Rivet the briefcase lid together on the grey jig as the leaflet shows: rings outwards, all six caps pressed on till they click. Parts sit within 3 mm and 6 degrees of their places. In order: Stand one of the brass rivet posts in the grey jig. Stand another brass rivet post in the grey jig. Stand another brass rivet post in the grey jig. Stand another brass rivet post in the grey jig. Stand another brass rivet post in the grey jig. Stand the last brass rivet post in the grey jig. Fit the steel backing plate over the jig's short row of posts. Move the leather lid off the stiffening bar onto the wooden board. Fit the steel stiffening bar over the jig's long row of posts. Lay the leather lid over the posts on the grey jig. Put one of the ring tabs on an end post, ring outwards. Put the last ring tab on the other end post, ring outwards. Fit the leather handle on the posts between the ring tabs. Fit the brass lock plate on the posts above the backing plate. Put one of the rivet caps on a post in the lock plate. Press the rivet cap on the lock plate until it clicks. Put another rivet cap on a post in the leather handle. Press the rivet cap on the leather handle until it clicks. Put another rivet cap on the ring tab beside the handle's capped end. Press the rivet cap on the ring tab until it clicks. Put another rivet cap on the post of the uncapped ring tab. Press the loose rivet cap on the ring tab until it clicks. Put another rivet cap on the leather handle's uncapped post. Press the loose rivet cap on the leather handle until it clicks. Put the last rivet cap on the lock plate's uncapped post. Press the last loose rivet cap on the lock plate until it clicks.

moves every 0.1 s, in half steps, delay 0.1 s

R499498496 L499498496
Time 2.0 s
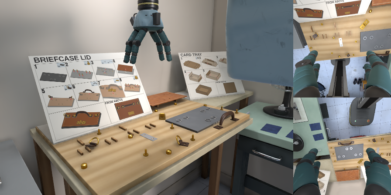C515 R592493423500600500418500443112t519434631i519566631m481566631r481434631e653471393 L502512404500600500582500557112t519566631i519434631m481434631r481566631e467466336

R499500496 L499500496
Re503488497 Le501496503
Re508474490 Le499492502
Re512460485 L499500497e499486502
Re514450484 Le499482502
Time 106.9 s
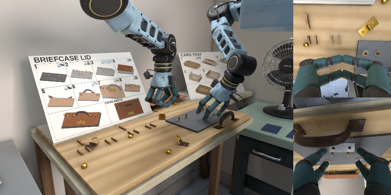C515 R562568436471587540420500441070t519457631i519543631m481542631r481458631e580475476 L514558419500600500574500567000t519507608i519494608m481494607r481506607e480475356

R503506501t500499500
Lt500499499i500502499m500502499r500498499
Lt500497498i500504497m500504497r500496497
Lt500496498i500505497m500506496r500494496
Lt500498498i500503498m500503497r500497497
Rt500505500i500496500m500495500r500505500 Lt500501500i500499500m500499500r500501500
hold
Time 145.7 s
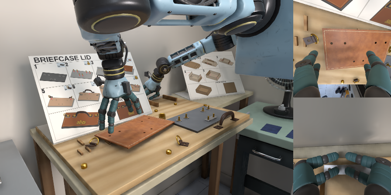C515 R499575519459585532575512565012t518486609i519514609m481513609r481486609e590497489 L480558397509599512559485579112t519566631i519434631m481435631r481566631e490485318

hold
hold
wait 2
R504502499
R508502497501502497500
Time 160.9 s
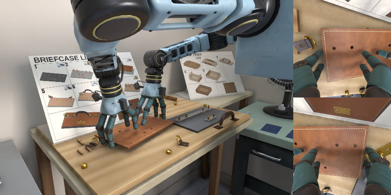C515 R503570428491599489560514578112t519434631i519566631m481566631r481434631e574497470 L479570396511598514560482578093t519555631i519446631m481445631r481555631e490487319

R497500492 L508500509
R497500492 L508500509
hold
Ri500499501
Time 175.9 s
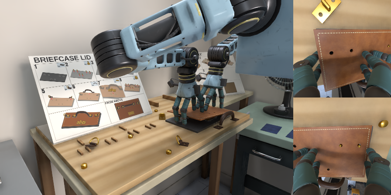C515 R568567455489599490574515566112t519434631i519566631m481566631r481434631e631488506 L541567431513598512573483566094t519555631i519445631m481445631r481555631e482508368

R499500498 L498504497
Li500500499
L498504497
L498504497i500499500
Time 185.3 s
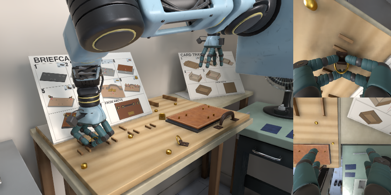C515 R580527498499600499574501567112t519434631i519566631m481566631r481434631e657474501 L459577389502600502407501536012t519513608i519485608m481494608r481506608e487491324

hold
Li500506496
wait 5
L502498499
L502494499
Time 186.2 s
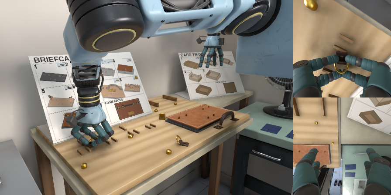C515 R580527498499600499574501567112t519434631i519566631m481566631r481434631e657474501 L459577389502600502407501536012t519513608i519486609m481494608r481506608e487491324

L502486499
L506480501t500496498i500507496m500506496r500494496
L521476512502502499500i500507496
L541474528503504498500t500495497m500507495r500493495
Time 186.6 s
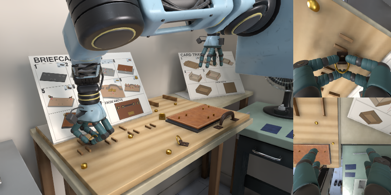C515 R580527498499600499574501568112t519434631i519566631m481566631r481434631e657474501 L460575389502600502407501536011t519514609i519486608m481494608r481506608e487490323

L570478549505510494500i500508495m500508495r500492495
L594484566507512493500t500494496i500509494m500508494r500492494
L611488576507514493500m500509494r500491494e482512534
L619490583509514492500m500509493r500491493e481522543
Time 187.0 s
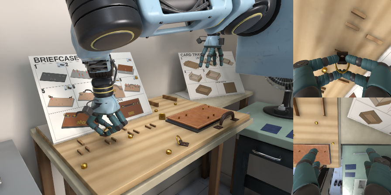C515 R580527498499600499574501567112t519434631i519566631m481566631r481434631e657474501 L472572398505600505409502541011t519514609i519486608m481495608r481505608e487491324

L620490585509514492500t500493495i500511493m500510492r500490492e478524552
L621490584509514492500t500492495
L621490584509514492500t500492494i500512492m500511491r500489491
L621490584509514492500t500491494i500512491
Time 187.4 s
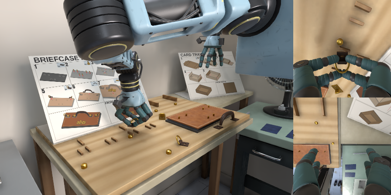C515 R580527498499600499574501567112t519434631i519566631m481566631r481434631e657474501 L495570415510599510413504550011t519514609i519486608m481495608r481505608e482497335

L623490585510514490500i500513490m500512490r500488490
L621490584512514492500i500514490
L623490583512514492500t500490493i500514489m500513489r500487489
L623490583510516493500i500515489
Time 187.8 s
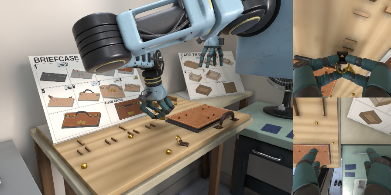C515 R580527498499600499574501568112t519434631i519566631m481566631r481434631e657474501 L516568430516598514418505557011t519514609i519486608m481495608r481505608e480504351

L621490584510514493500t500490492i500515488m500513488r500486488e513536613
L621490584512514492500t500489492i500516488m500514488e521532614
L620490585512514492500i500516487m500514487r500485487
L620490582513514494500
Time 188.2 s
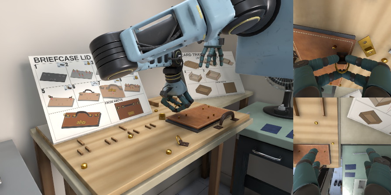C515 R580527498499600499574501568112t519434631i519566631m481566631r481434631e657474501 L535567443520596517423505564011t519514609i519486609m481495608r481505608e482509366

L620490582513514494500t500488491i500517485m500515486r500485486
L620492582513514494500
L617492582513514494500t500488490i500518484m500516484r500484484
L612494578513512494500
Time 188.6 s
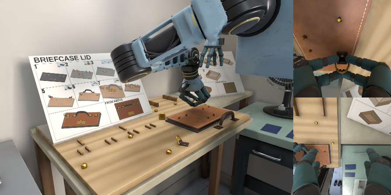C515 R580527498499600499574501568112t519434631i519566631m481566631r481434631e657474501 L556566458525594521429504570011t519514609i519486609m481495608r481505608e490514386

L594504566511510495500t500487490i500519483m500517484r500483484
L573514549509508496500
L546520531t500486489i500520482m500517483r500483483
L523518516
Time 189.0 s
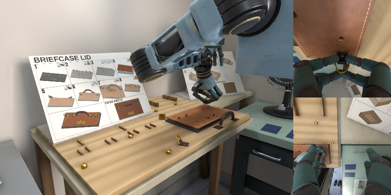C515 R580527498499600499574501567112t519434631i519566631m481566631r481434631e657474501 L572567469529593524434502575011t519514609i519486609m481495608r481505608e502517400

L509512506
Lt500488490i500519483m500516484r500484484
Lt500490493i500515488m500513489r500487489
Lt500493496i500511492m500509493r500491493
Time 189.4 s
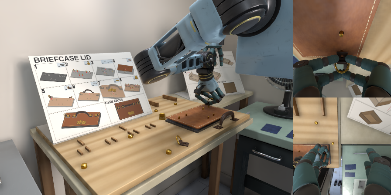C515 R580527498499600499574501568112t519434631i519566631m481566631r481434631e657474501 L574569471530592525434501575011t519514609i519486609m481495608r481505608e505518402

Lm500508494r500492494
hold
Lm500509493r500491493
L499498496
L497498495
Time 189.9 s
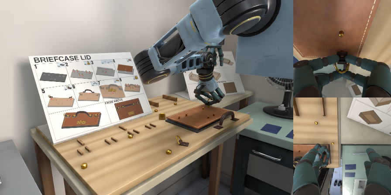C515 R580527498499600499574502567112t519434631i519566631m481566631r481434631e657474501 L574569471530592525434501575011t519514609i519486609m481495608r481505609e505518402

hold
hold
hold
L501498497500502500500
L503500498500510500500
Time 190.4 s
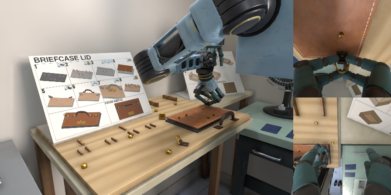C515 R580527498499600499574502567112t519434631i519566631m481566631r481434631e657474501 L574569470530592525434501575011t519514609i519486609m481495608r481505609e504518401

L506500498500518500500
L504502499
hold
L501502497
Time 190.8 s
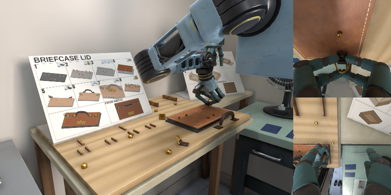C515 R580527498499600499574502567112t519434631i519566631m481566631r481434631e657474501 L574569471532592522440501580011t519514609i519486609m481495608r481505609e505518402

L501502497
L501504497
L501506497
L501506497
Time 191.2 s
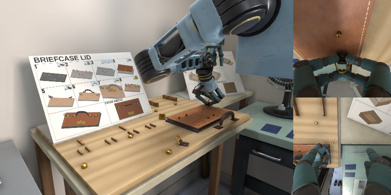C515 R580527498499600499574502567112t519434631i519566631m481566631r481434631e657474501 L574570471532592522440501580011t519514609i519486609m481495608r481505609e505518402

L501506497
L499506498
L499508498
L499508498
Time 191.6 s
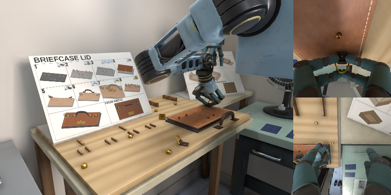C515 R580527498499600499574502567112t519434631i519566631m481566631r481434631e657474501 L575571471532592522440501580011t519514609i519486609m481495608r481505609e505519402

L501508497
hold
L501498497t500492495i500512492m500510492r500490492
L499498498t500491494i500513490m500512490r500488490
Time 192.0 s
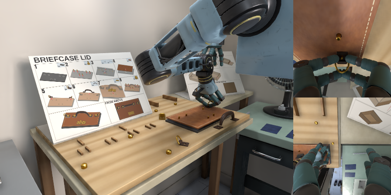C515 R580527498499600499574502567112t519434631i519566631m481566631r481434631e657474501 L575572471532592522440501580011t519514609i519486608m481495608r481505609e506519402

hold
hold
hold
hold
L499500498500496500500t500492494i500513491m500511491r500489491
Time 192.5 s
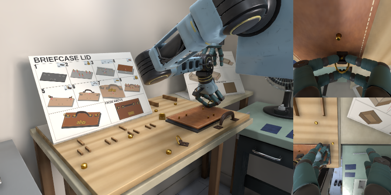C515 R580527498499600499574502567112t519434631i519566631m481566631r481434631e657474501 L575572471532592522440501580011t519514609i519486609m481495608r481505609e505519402

L499500498500490500500t500493496i500510493m500509493r500491493
L499500498500488500500
L499498498502488499500t500492494i500512491m500511491r500489491
L499498498502492499500t500493496i500510493m500509493r500491493
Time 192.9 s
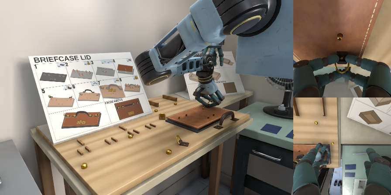C515 R580527498499600499574502567112t519434631i519566631m481566631r481434631e657474501 L574572471530592524436501577011t519514609i519486609m481495608r481505609e505519402

hold
L499500498500498500500
hold
hold
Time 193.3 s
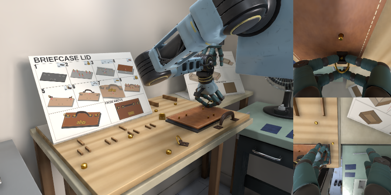C515 R580527498499600499574502568112t519434631i519566631m481566631r481434631e657474501 L574572471530592525434501575011t519513609i519486609m481495608r481505609e505519401

L501498497t500495497i500508495m500507495r500493495
Lt500498499i500503498m500502498r500498498
L501496497t500501500i500499500m500499500r500501500
Lt500504500i500496500m500497500r500503500
L501496497t500506500i500494500m500495500r500505500
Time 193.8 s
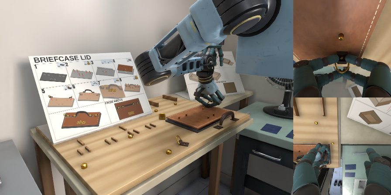C515 R580527498499600499574502567112t519434631i519566631m481566631r481434631e657474501 L574572471530592525434501575012t519514609i519486609m481494609r481506609e505519401

L501494497t500506500i500493500m500487500r500513500
L501492497i500497500
L499490498
L499486498
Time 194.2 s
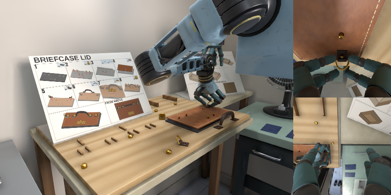C515 R580527498499600499574502568112t519434631i519566631m481566631r481434631e657474501 L574571471530592525434501575024t519520609i519480609m481484609r481516609e505519401

L499480498
L501466497
L501456497
L501458497
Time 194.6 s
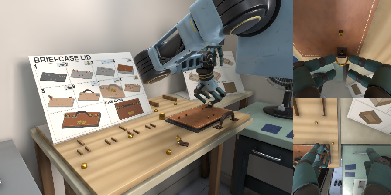C515 R580527498499600499574502567112t519434631i519566631m481566631r481434631e657474501 L574568471530592525434501575024t519520609i519480609m481480609r481520609e505518402

L501468497
L501480497
hold
hold
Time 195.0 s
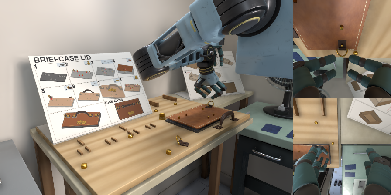C515 R580527498499600499574502567112t519434631i519566631m481566631r481434631e657474501 L574562471530592525434501575024t519520609i519480609m481480609r481520609e504516403

hold
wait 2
R501500497e498494501 Le502494499
Re498488501 L501502497e503488498
Re498480501 Le505482497
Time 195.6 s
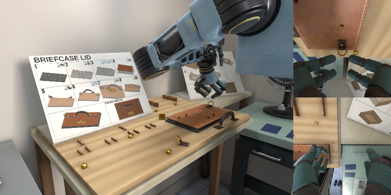C515 R580527498499600499574502567112t519434631i519566631m481566631r481434631e657474501 L574561471530592525434501575024t519520609i519480609m481480609r481520609e504515403

Re498476501 Le504478495
Re498472501 Le505476494
Re497468502 Le507472493
R499500496e497464502 Le509470492
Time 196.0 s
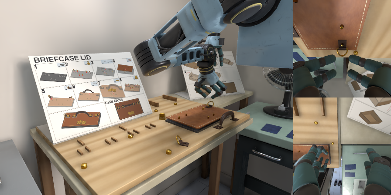C515 R580527498499600499574501567112t519434631i519566631m481566631r481434631e657470502 L574562471530592525434501575024t519520609i519480609m481480609r481520609e505512402

Re495462503 Le510466493
Re495462503 Le510466493
R501498497e495462503 Le510466493
Re495464503 L498498497e511468495
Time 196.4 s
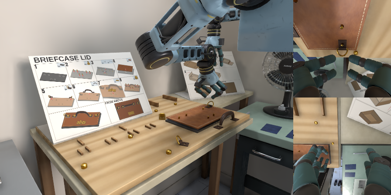C515 R580527498499600499574501567112t519434631i519566631m481566631r481434631e656463502 L574562471530592525434501575024t519520609i519480609m481480609r481520609e506506401

Re495466503 Le511470495
Re494470502 Le509472496
Re494474502 Le509476499
Re496480501 L501498497e507480500
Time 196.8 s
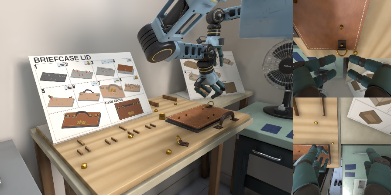C515 R580527498499600499574501567112t519434631i519566631m481566631r481434631e656457502 L574562471530592525434501575024t519520609i519480609m481480609r481520609e508501400

R501496497 L501496497e506486498
hold
hold
hold
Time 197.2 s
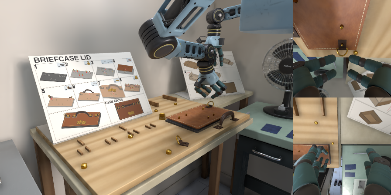C515 R580527498499600499574502567112t519434631i519566631m481566631r481434631e655454503 L574561471530592525434501575024t519520609i519480609m481480609r481520609e509498399

hold
L499494498
L499488496500502500500
L494484487499514498500
L487482477501532497500
L475488464499554496500
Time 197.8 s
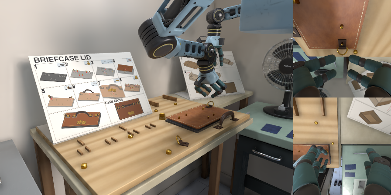C515 R580527498499600499574502567112t519434631i519566631m481566631r481434631e655454503 L574560470531592523437502578024t519520609i519480609m481480609r481520609e507497399

L467496452498572494500
L464504445499582491500
L463506443500588490500
L465508442500590490500
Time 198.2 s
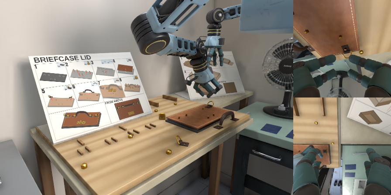C515 R580527498499600499574502567112t519434631i519566631m481566631r481434631e655454503 L569559463540591510468503595024t519520609i519480609m481480609r481520609e503495397

L463508443500590490500
L465508442502588489500
L463508440502588489500
L463508440504588488500
